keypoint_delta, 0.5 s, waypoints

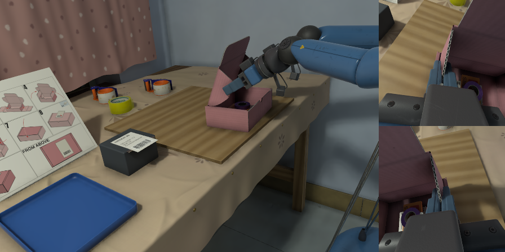R 202 287 1067, -69 53 49, 58 2 81, 6. L 93 287 894, -74 53 42, 49 -2 87, 6. Base. Camera 434, -4 41 91, 99 11 0

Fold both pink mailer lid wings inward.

R526556486480440517472440507 L523554484475440510481440522 B500500500
